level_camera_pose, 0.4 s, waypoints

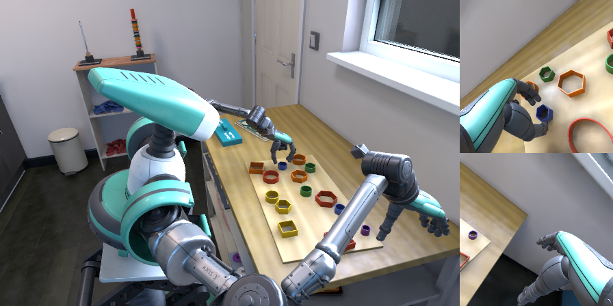R 359 502 505, 0 100 0, 97 0 25, 96, tips 15 -12 123, 21 106 124, 4 106 125, -13 107 122, -28 104 102. L 177 644 1054, 0 100 -1, -96 0 -28, 42, tips 15 -18 125, 23 -75 126, 6 -75 125, -10 -40 66, -21 -39 60. Base. Camera 696, -2 50 87, 100 5 0
R590625376500600500597500525096t500500500i500500500m500500500r500500500l500500500 L544661514500600499404500472042t500500500i500500500m500500500r500500500l500500500 B500500500

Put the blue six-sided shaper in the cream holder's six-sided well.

R590626376 L544666514500600499404500472031t500494500i500506500m500505500l501500500
